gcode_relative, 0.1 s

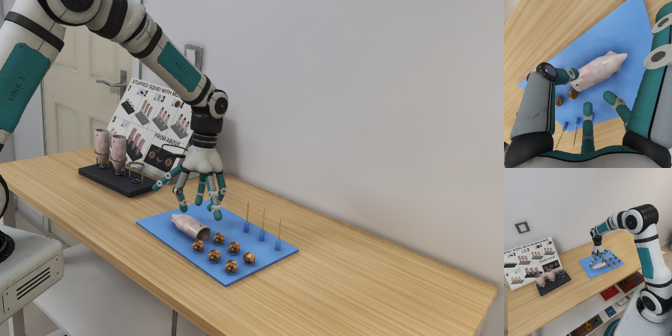R 508 -211 910, -13 1 -99, 91 -40 -13, 57, tips 0 -36 147, 112 -37 129, 21 29 146, -22 30 146, -112 -36 130. Base. Camera -403 -588 1372, 91 24 -34, 30 -95 11

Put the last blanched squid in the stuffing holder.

G91 G1 X-1.2 Y-3.0 Z-3.5 A0.4 B-0.3 C-0.8 S56.5
